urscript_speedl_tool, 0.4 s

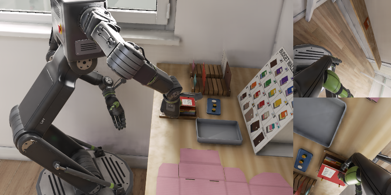R 158 782 1273, 24 32 92, -13 95 -29, 0, tips 15 39 124, 17 55 126, 7 45 63, -10 43 56, -22 41 51. L -113 1008 1490, 2 8 -100, -54 -84 -7, 96, tips 15 12 123, 21 -106 124, 4 -106 125, -13 -107 122, -28 -104 102. Base. Camera 1616, 2 51 86, 100 -3 0

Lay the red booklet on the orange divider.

speedl(in_tool([0.009, 0.003, -0.034, -0.66, 0.07, -0.15]), a=5) # right
rq_move(255) # right
set_thumb([0.000, -0.002, 0.000]) # right
set_index([0.000, 0.000, 0.000]) # right
set_middle([0.000, 0.000, 0.000]) # right
set_ring([0.000, 0.000, 0.000]) # right
set_little([0.000, 0.000, 0.000]) # right
speedl(in_tool([0.000, 0.000, 0.000, 0.00, 0.00, 0.00]), a=5) # left
rq_move(0) # left
set_thumb([0.000, 0.000, 0.000]) # left
set_index([0.000, 0.000, 0.000]) # left
set_middle([0.000, 0.000, 0.000]) # left
set_ring([0.000, 0.000, 0.000]) # left
set_little([0.000, 0.000, 0.000]) # left
set_base([0.000, 0.000, 0.000])
